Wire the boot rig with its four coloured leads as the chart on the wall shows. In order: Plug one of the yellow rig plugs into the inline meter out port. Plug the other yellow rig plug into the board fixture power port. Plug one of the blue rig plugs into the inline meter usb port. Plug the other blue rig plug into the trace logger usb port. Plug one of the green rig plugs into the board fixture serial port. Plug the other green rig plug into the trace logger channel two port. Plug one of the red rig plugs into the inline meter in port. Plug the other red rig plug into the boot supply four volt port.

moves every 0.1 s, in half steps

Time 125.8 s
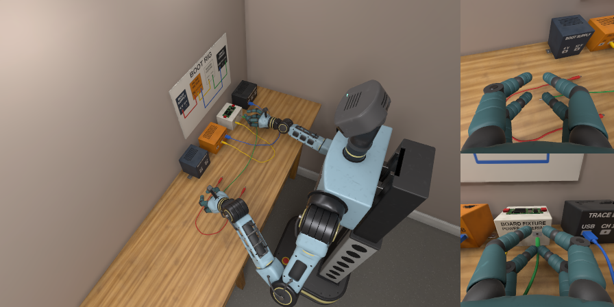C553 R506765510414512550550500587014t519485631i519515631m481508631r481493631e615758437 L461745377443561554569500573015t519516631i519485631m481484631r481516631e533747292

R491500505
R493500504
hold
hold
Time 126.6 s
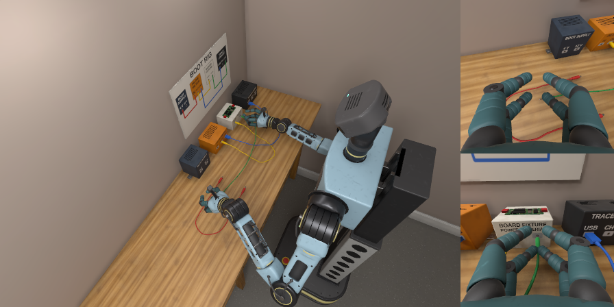C553 R504765511414513550550500586014t519485631i519515631m481507631r481494631e613758438 L461745377443561555569500572015t519516631i519485631m481484631r481516631e533747293

R477498512
R475498513
R472498515m500494498
Rr500507497
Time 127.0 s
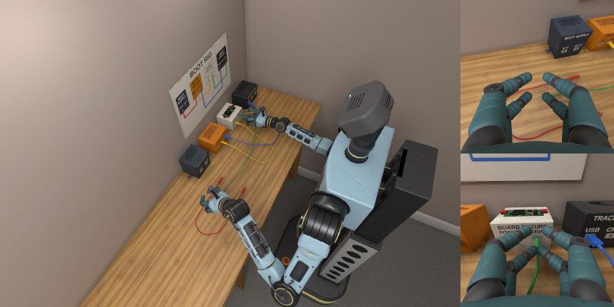C553 R503765511414514550550500586014t519485631i519515631m481507630r481494630e610758439 L462745376443561555569500572015t519516631i519485631m481484631r481516631e533747293

hold
R477502512
R479506511
R479504511m500496499
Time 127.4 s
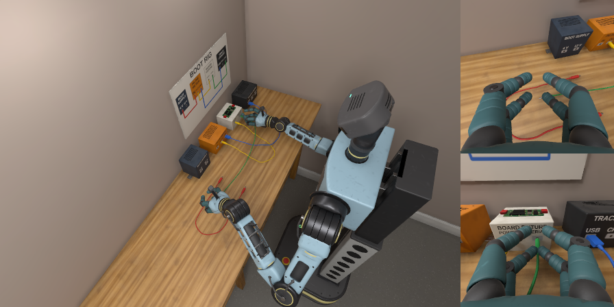C553 R502765512414514550550500586014t519485631i519515631m481508630r481494630e610758439 L462745376443561555569500572015t519516631i519485631m481484631r481516631e533747293

R479502511
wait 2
R475502513
R474500516
R473500517
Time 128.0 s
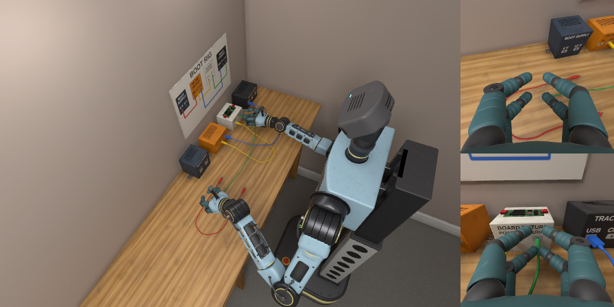C553 R502765512414514550550500586014t519485631i519515631m481509629r481494629e609758439 L462745376443561555569500573015t519516631i519485631m481484631r481516631e533747293

R474498516
hold
hold
R479508511
